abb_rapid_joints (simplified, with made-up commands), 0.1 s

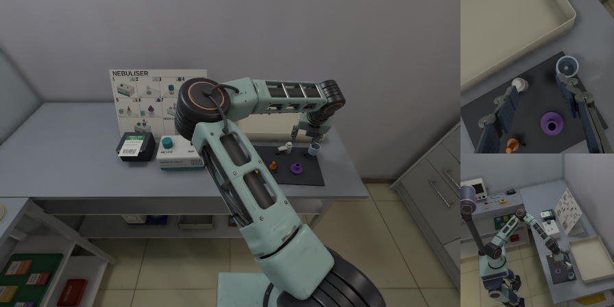R joints -41 69 -83 112 -86 -62 121, 580 -140 129, 40 -11 -91, -28 -96 -1, 62. Torso joints 405. Head 1 49. Camera -2 137 689, 66 1 -75, 2 -100 0
MoveAbsJ [-41.2,69.1,-83.5,112.1,-85.5,-62.4,121.0], v10, fine, tool0;
g_MoveTo 61.9;
Set_torso [405.4];
Set_head [1.3,48.6];

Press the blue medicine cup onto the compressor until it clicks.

MoveAbsJ [-35.8,70.5,-82.1,110.3,-83.3,-61.8,119.7], v300, fine, tool0;
